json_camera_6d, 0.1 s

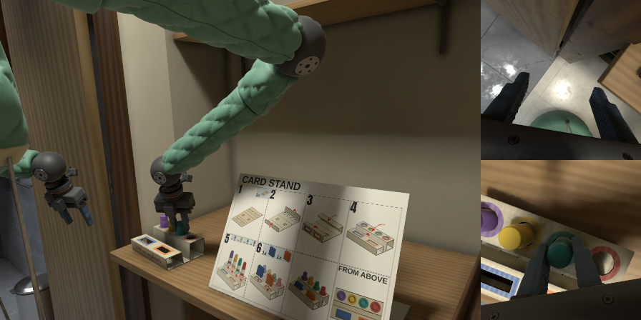R -185 211 1068, 12 87 48, 97 0 -24, 26. L -515 194 1087, 16 84 52, 96 0 -30, 71. Base. Camera 464, -6 -98 -18
{"right": {"position": [-0.185, 0.211, 1.068], "rotation": [0.206, -0.493, 0.846, 0.971, -0.004, -0.239], "gripper": 0.026}, "left": {"position": [-0.515, 0.194, 1.087], "rotation": [0.246, -0.545, 0.802, 0.955, -0.003, -0.296], "gripper": 0.071}, "base": [0.000, 0.000, 0.000]}

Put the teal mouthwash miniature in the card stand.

{"right": {"position": [-0.184, 0.213, 1.067], "rotation": [0.205, -0.494, 0.845, 0.971, -0.004, -0.238], "gripper": 0.022}, "left": {"position": [-0.515, 0.194, 1.087], "rotation": [0.246, -0.545, 0.801, 0.955, -0.002, -0.295], "gripper": 0.071}, "base": [0.000, 0.000, 0.000]}
